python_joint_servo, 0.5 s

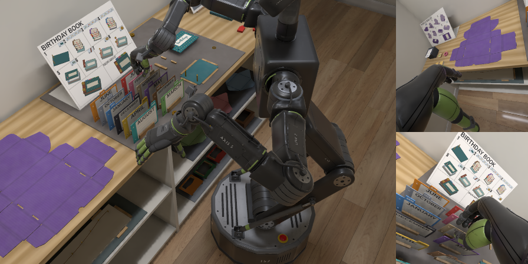R joints 103 22 -99 100 -116 99 -70, 529 -98 1005, 5 -4 -100, 81 -58 6, 12, tips 15 34 124, 21 60 125, 4 62 125, -12 63 122, -28 64 109. L joints 91 88 -62 119 85 -84 31, 403 392 1096, 0 -1 -100, -100 -1 0, 96, tips 15 12 123, 21 -106 124, 4 -106 125, -13 -107 122, -28 -104 102. Torso joints 395. Base. Camera 274 1145 1990, 2 -69 -73, -100 -2 -2
right.servo_j([1.801, 0.390, -1.727, 1.741, -2.032, 1.735, -1.215])
right.gripper.move(0.012)
right.move_thumb(0.015, 0.034, 0.124)
right.move_index(0.021, 0.060, 0.125)
right.move_middle(0.004, 0.062, 0.125)
right.move_ring(-0.012, 0.063, 0.122)
right.move_little(-0.028, 0.064, 0.109)
left.servo_j([1.584, 1.537, -1.076, 2.070, 1.486, -1.459, 0.539])
left.gripper.move(0.096)
left.move_thumb(0.015, 0.012, 0.123)
left.move_index(0.021, -0.106, 0.124)
left.move_middle(0.004, -0.106, 0.125)
left.move_ring(-0.013, -0.107, 0.122)
left.move_little(-0.028, -0.104, 0.102)
torso.move(0.395)
base.move(0.000, 0.000, 0.000)

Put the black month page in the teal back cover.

right.servo_j([1.775, 0.295, -1.745, 1.635, -2.068, 1.707, -1.225])
right.gripper.move(0.014)
right.move_thumb(0.015, 0.033, 0.124)
right.move_index(0.021, 0.062, 0.125)
right.move_middle(0.004, 0.061, 0.125)
left.servo_j([1.583, 1.540, -1.076, 2.071, 1.488, -1.456, 0.536])
